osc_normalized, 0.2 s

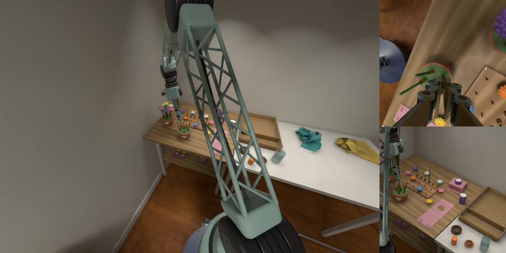R 798 -134 163, -25 -7 -97, 85 -49 -19, 4. Base. Head -28 40. Camera 55 170 740, 68 -36 -64, -47 -88 0

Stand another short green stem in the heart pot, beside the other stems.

[0.000, 0.000, 0.000, 0.000, 0.000, 0.000, 0.77, 0.000, 0.000, 0.000, 0.000, 0.000]
